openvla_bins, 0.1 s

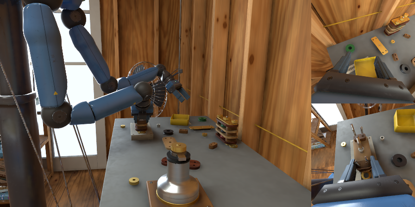R -67 75 1079, -8 55 83, 99 -3 11, 43. L 167 -30 1307, 63 75 -21, -50 19 -85, 70. Base. Camera 1227, 0 -98 -20

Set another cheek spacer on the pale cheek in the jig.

128 128 128 128 128 128 157 128 128 128 128 128 128 189 128 128 128
